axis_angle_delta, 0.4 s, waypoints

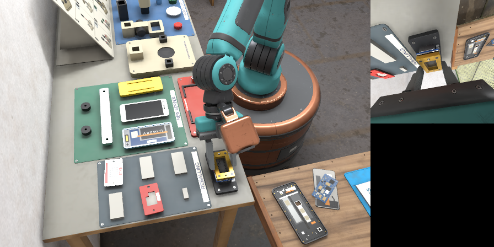R 704 -116 46, 56 21 -80, -35 94 -1, 45. Camera 1170 -135 772, -62 -10 -78, -17 99 0

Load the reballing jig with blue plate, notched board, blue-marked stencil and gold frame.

position: 0.0 0.0 -0.4; gripper: 3.9
